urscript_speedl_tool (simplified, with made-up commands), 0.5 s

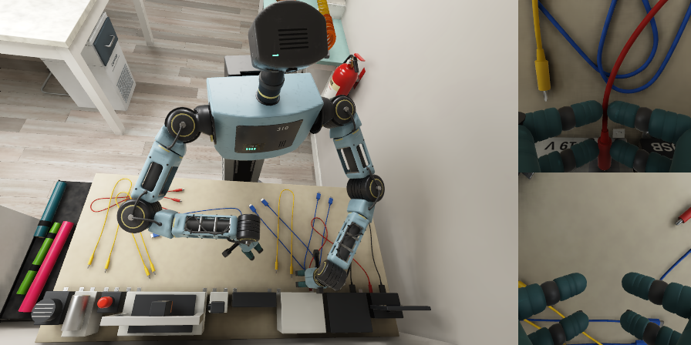R 57 884 165, 1 100 0, -67 0 74, 26, tips 19 -21 109, 19 21 109, -19 21 109, -19 -21 109. L 315 959 47, 0 100 -2, 100 0 0, 3, tips 19 9 108, 19 -9 108, -19 -12 108, -19 12 108. Base. Camera 984, 11 88 46, 99 -13 0

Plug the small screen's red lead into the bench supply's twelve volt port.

right: speedl(in_tool([0.000, 0.001, 0.000, 0.00, 0.00, 0.00]), a=5)
right: rq_move(196)
right: set_thumb([0.000, 0.000, 0.000])
right: set_index([0.000, 0.000, 0.000])
right: set_middle([0.000, 0.000, 0.000])
right: set_ring([0.000, 0.000, 0.000])
left: speedl(in_tool([0.027, -0.001, 0.010, 0.00, 0.03, 0.00]), a=5)
left: rq_move(224)
left: set_thumb([0.000, 0.003, 0.001])
left: set_index([0.000, -0.005, 0.001])
left: set_middle([0.000, -0.006, 0.001])
left: set_ring([0.000, 0.002, 0.001])
set_base([0.000, 0.000, 0.000])
